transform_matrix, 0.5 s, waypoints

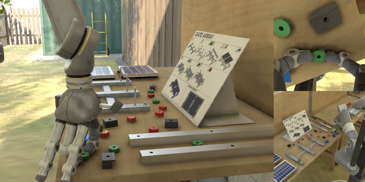R 556 -370 3, 0 0 -100, -34 -94 0, 23, tips 0 -26 157, 30 123 158, 0 21 159, -30 120 161. Base. Camera 703 -1070 348, -2 97 -25, 100 2 -1
matrix: 0.940 -0.341 0.001 0.556 -0.341 -0.940 0.000 -0.370 0.000 -0.001 -1.000 0.003; gripper: 0.023; thumb: 0.000 -0.026 0.157; index: 0.030 0.123 0.158; middle: 0.000 0.021 0.159; ring: -0.030 0.120 0.161
base: 0.000 0.000 0.000

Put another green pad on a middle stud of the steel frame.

matrix: 0.940 -0.341 0.000 0.556 -0.341 -0.940 0.000 -0.370 0.000 0.000 -1.000 0.002; gripper: 0.019; thumb: 0.000 -0.025 0.157; index: 0.030 0.114 0.166; middle: 0.000 0.018 0.159; ring: -0.030 0.118 0.163
